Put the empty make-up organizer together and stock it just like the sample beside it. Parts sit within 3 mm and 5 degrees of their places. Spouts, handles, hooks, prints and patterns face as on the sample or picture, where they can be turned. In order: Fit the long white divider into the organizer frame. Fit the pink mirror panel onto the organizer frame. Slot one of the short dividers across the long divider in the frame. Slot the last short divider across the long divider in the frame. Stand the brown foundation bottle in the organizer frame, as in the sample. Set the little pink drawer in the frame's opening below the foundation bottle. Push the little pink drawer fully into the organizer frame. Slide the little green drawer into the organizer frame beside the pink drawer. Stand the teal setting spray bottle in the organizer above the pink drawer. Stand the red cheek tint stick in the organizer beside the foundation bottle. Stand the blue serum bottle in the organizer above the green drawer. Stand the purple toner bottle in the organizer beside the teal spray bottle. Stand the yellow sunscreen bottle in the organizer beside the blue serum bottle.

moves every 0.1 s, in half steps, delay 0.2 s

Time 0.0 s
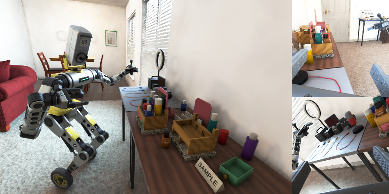C519 R415570441568510572564539434110e341622425 L469557580508507401403523494110e406595640

hold
R500496500 L500496500
R500488500e500488500 L500488500e500488500
R500476500e499476502 L500476500e500476500
R500466500e499464502 L500466500e498464499
R500456500e501458498 L500458500e500458500
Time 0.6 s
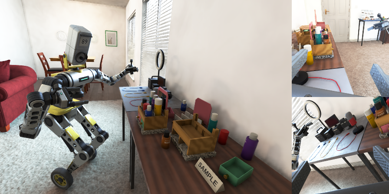C519 R415568441568510572564539434110e341621424 L469555580508507401403523494110e406594640

R500448500e504452493 L500448500e504450502
R500448500e502452492 L500448500e504452502
R500454500e499456497 L500454500e502456501
R500458500e500458500 L500458500e500458500
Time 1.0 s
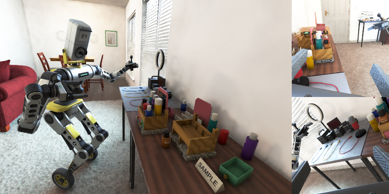C519 R415560441568510572564539434110e341612424 L469546580508507401403523494110e407585641

R500462500e500460504 L500462500e498460499
R500458500e499458502 L500458500e500458500
R500460500e499458502 L500458500e500458500
R500460500e500458500 L500458500e500458500
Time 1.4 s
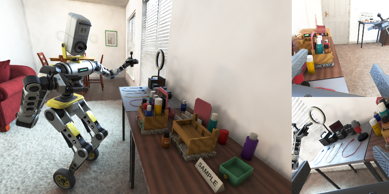C519 R415549441568510572564539434110e341603423 L469536580508507401403523494110e407576641

R500460500e500460500 L500460500e500460500
R500458500e501458498 L500458500e500460500
R500458500e500460500 L500460500e500460500
R500458500e500458500 L500460500e500460500
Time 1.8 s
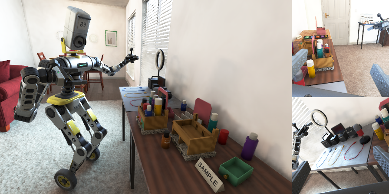C519 R415541441568510572564539434110e341594423 L469528580508507401403523494110e407567641

R500460500e499460502 L500460500e500460500
R500462500e499460502 L500460500e500460500
R500462500e501460503 L500460500e500460500
R500464500e499462506 L500466500e498462499
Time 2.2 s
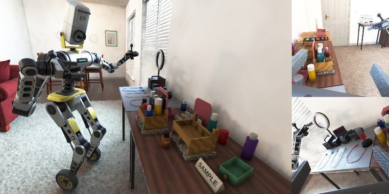C519 R415531441568510572564539434110e341585423 L469518580508507401403523494110e407558641

R500474500e497468510 L500474500e496470498
R500488500e496482507
L500496500
hold
